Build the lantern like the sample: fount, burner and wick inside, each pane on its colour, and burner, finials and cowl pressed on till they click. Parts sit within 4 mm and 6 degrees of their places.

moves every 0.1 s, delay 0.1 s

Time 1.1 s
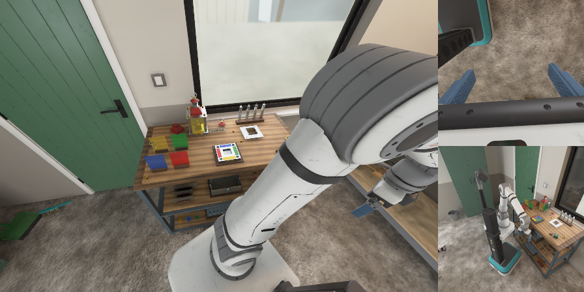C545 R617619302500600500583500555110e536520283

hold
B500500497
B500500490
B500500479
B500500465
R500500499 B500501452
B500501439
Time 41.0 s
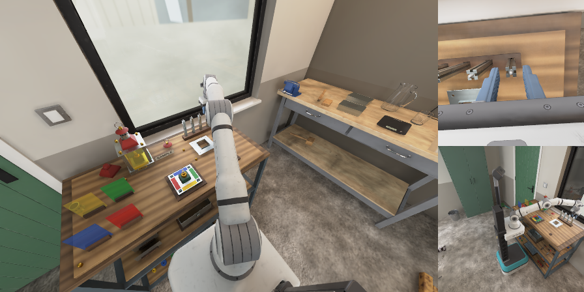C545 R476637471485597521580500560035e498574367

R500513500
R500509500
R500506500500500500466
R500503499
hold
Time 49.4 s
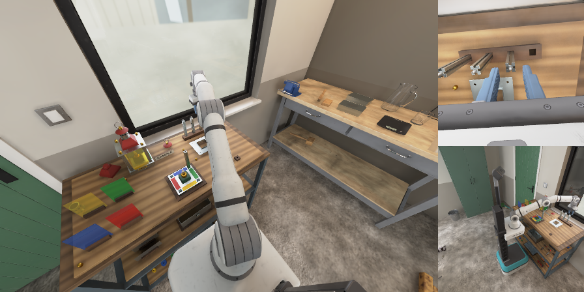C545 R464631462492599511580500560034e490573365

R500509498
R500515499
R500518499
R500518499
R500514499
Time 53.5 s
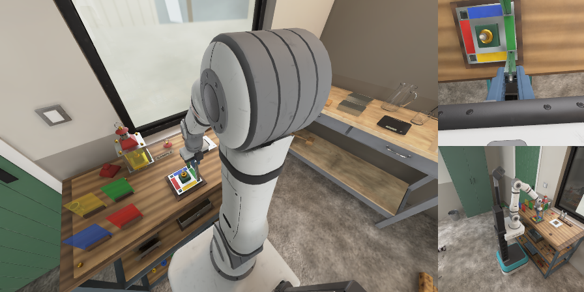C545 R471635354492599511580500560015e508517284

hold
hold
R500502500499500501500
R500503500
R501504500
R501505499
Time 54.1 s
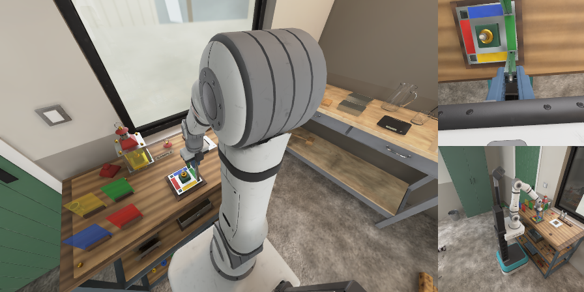C545 R471636354491599510580501560015e507517285

R500507499
R500508500
R501508500
R501507500
R501506500
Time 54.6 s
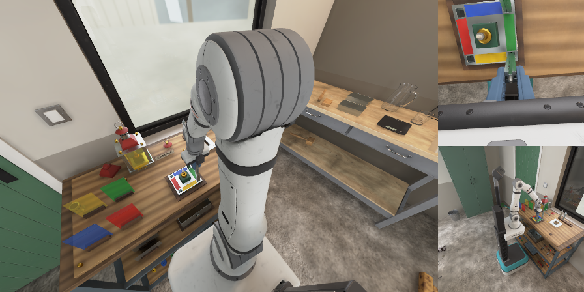C545 R471640354491599511580501560015e506517287

R500504500
hold
hold
hold
R501500500500500500513
hold
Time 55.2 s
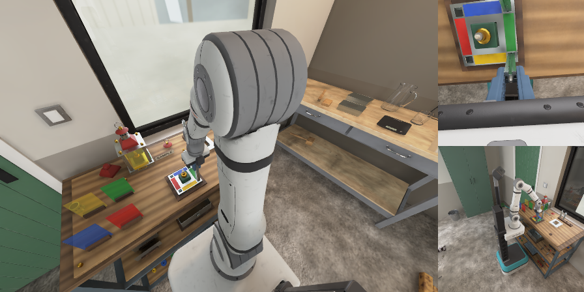C545 R471641354491599511580501560015e505517289

hold
hold
R500496500
R500488500
R500478500500500500506
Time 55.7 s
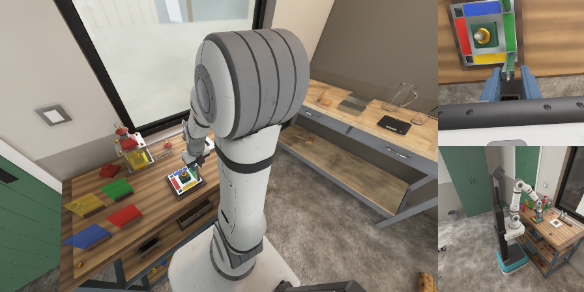C545 R472640354491599510580501560028e506517288

R499469502
R498469511
R495478525
R492488540
R490494552
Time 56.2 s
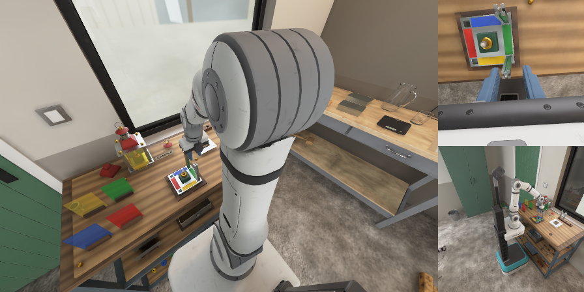C545 R470626361491599511580501560034e508517284

R489497557
R489499559
R488500559
R489501559
R489500559501500500500
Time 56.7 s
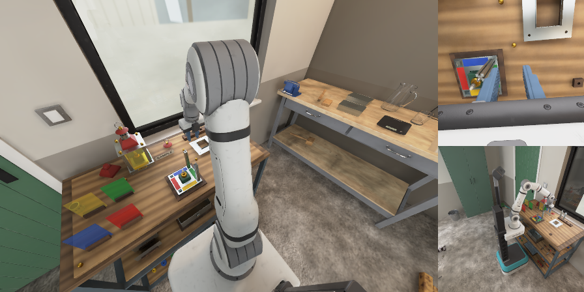C545 R464625392491599510580501560034e499522308

R488500559
R488500558
R489500558
R489500559501500500500
R489500559
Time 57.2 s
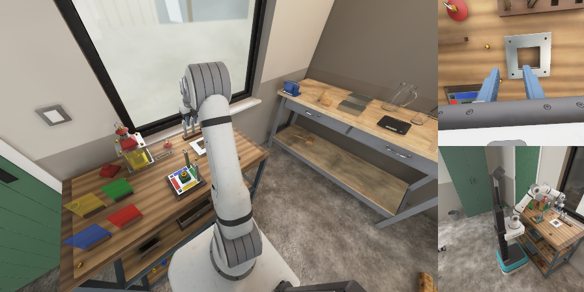C545 R457625424491599510580501560034e492535333

R489501556
R490503552
R492506542
R494509530
R496509518
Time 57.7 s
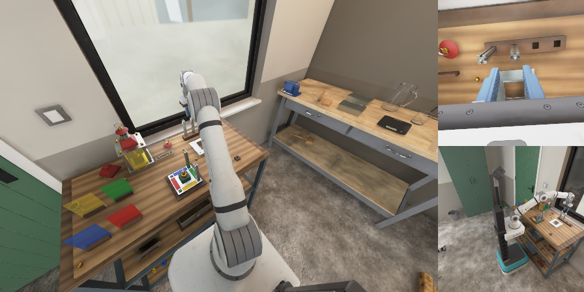C545 R452627450491599510580501560034e486559355

R498508508
R500505503501500500500
hold
R500500500
hold
hold
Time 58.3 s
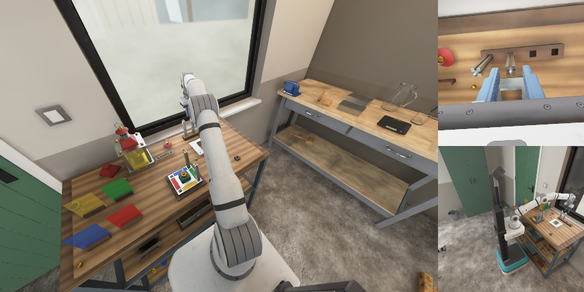C545 R451631454491599511580500560034e485566360

R500504499
R500510498500501500500
R500515499
R500518499
R500517500
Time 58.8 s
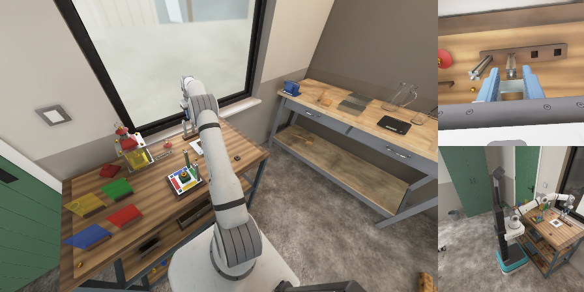C545 R451635454491599511581500559034e485566360

R500514500
R500510500
R500507499500500500466
R501504499
R500502500
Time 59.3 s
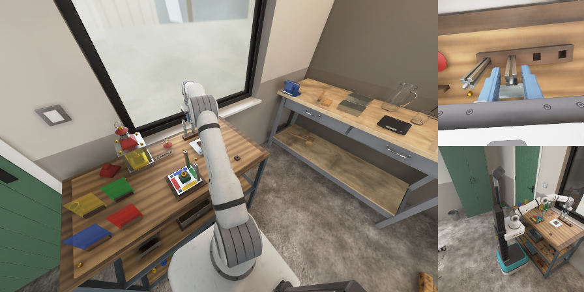C545 R451642454491599511581500559027e484567360

hold
hold
hold
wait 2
R500493500
R500485499
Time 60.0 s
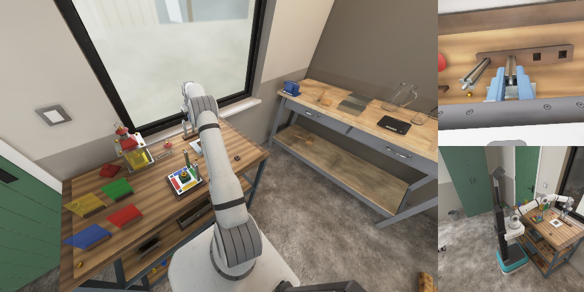C545 R451642454492599511581500559015e484568360

R500478498
R500476494
R497479481
R493483467
R491488454
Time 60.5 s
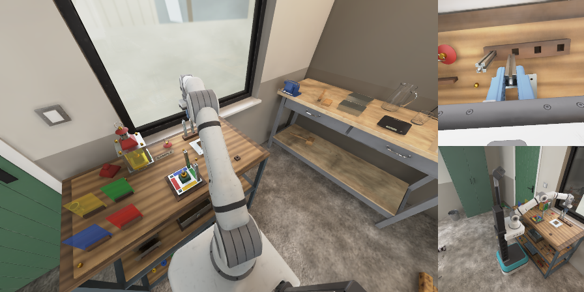C545 R450631448491599511581500559015e485561356

R490494446
R489498442
R489498441
R489498442
R489498442
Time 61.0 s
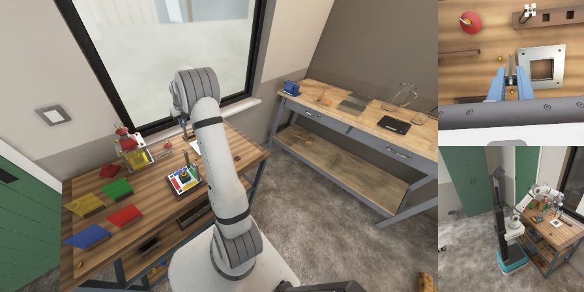C545 R445629419491599512581500559015e486539335

R489499442
R489499442499499500500
R489499443
R489498443
R489499443
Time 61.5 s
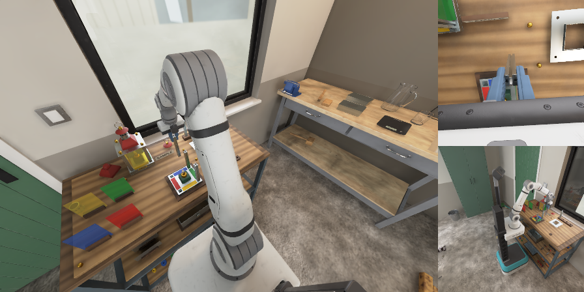C545 R439629387491599511580500560015e488527315

R489500444
R491504452
R493508462
R495511477
R497511488
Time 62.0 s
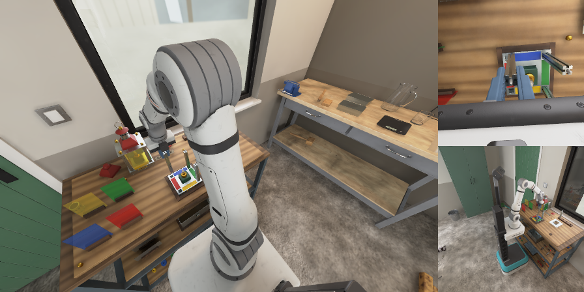C545 R434631362492599511580500560015e491521299

R499509495
R500506498
R500503500
hold
hold
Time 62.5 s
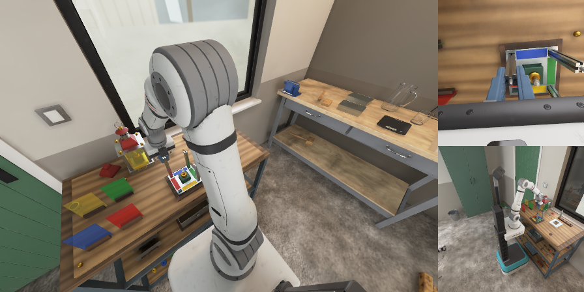C545 R434635360492599511580500560015e490521299

hold
R500501500
R500503500
R500504500
R500505500
R500507500
R500508500
